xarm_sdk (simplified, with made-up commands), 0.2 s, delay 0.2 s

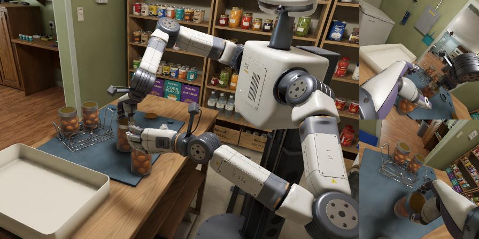R 572 -100 151, 0 0 -100, 36 -93 0, 65, tips 15 8 125, 24 88 126, 6 88 126, -10 43 56, -22 42 51. L 515 98 227, 10 -96 -26, -99 -11 0, 95, tips 15 9 124, 21 -101 126, 4 -102 126, -13 -103 122, -28 -102 104. Base. Camera 612 801 623, -24 -86 -45, -97 23 8
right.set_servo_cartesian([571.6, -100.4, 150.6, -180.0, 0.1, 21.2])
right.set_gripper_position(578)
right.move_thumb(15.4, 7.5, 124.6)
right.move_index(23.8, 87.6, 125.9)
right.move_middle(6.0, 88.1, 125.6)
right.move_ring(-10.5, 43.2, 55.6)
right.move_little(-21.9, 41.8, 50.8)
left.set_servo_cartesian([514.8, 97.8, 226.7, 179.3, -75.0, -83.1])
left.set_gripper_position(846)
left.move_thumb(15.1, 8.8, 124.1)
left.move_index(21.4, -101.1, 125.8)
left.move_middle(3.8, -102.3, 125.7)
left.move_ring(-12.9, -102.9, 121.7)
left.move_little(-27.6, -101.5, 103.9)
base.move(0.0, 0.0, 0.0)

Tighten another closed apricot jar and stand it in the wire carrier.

right.set_servo_cartesian([598.9, -122.0, 202.6, -180.1, 0.0, 33.6])
right.set_gripper_position(447)
right.move_thumb(16.4, 37.5, 119.6)
right.move_index(22.8, 74.4, 125.7)
right.move_middle(5.9, 72.8, 123.3)
right.move_ring(-10.7, 42.9, 55.6)
right.move_little(-21.1, 40.9, 51.6)
left.set_servo_cartesian([565.2, 38.0, 228.4, 179.1, -75.0, -85.3])
left.set_gripper_position(843)
left.move_thumb(15.1, 8.3, 124.3)
left.move_index(21.4, -102.6, 125.6)
left.move_middle(3.8, -102.5, 125.7)
left.move_ring(-12.9, -103.0, 121.7)
left.move_little(-28.4, -102.2, 104.0)
base.move(0.0, 0.1, 0.0)
